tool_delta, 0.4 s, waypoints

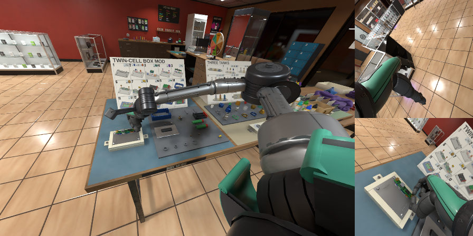R -157 363 397, -4 100 4, -61 -5 79, 0, tips 17 36 107, 20 55 108, 7 44 73, -10 40 65, -21 40 58. L -543 102 -3, 0 100 0, 95 0 -31, 96, tips 15 12 123, 21 -106 124, 4 -106 125, -13 -107 122, -28 -104 102. Base. Head -40 30. Camera 400, 5 59 81, 100 -9 0

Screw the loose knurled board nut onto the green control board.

R500499500500500500503t504497499i498505499m500500499r500500500l500500499 L500500500
